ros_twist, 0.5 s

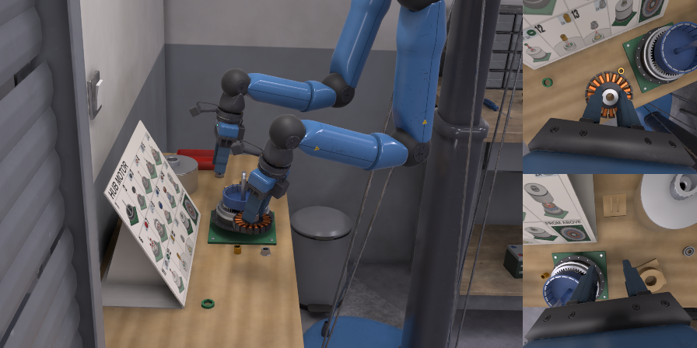R 496 -6 133, 18 5 -98, 13 -99 -3, 46. L 406 283 141, 28 -19 -94, -56 -83 0, 28. Base. Camera 434 1633 838, -3 -91 -41, -100 2 3

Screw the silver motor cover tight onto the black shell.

right_twist: {linear: {x: 0.172, y: -0.167, z: -0.015}, angular: {x: -0.02, y: 0.27, z: -0.40}}
right_gripper: {position: 0.046}
left_twist: {linear: {x: 0.018, y: -0.215, z: 0.128}, angular: {x: 0.00, y: 0.00, z: -0.35}}
left_gripper: {position: 0.000}
cmd_vel: {linear: {x: 0.000, y: 0.000}, angular: {z: 0.000}}
